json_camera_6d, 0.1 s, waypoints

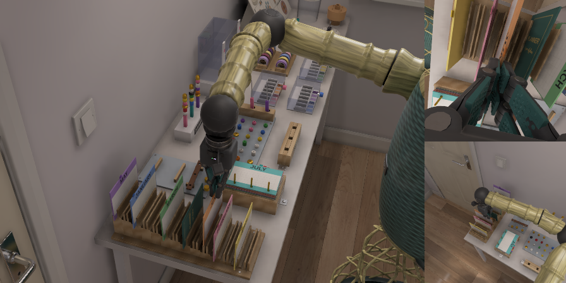R 14 115 1281, -1 77 63, -95 -21 25, 2. Base. Camera 1091, 1 -77 -64
{"arm": {"position": [0.014, 0.115, 1.281], "rotation": [-0.325, 0.595, -0.735, -0.946, -0.214, 0.246], "gripper": 0.002}, "base": [0.000, 0.000, 0.000]}

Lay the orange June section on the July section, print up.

{"arm": {"position": [0.014, 0.093, 1.263], "rotation": [-0.334, 0.589, -0.736, -0.943, -0.212, 0.258], "gripper": 0.000}, "base": [0.001, 0.000, 0.000]}
